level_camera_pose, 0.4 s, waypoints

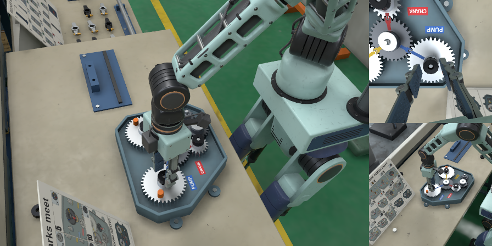R 2 729 475, 0 100 1, 56 1 -83, 40. Base. Camera 828, 5 75 65, 100 -7 0
R501682369500600501556501417040 B500500500

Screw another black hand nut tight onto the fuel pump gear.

R501682369500600501599501488040
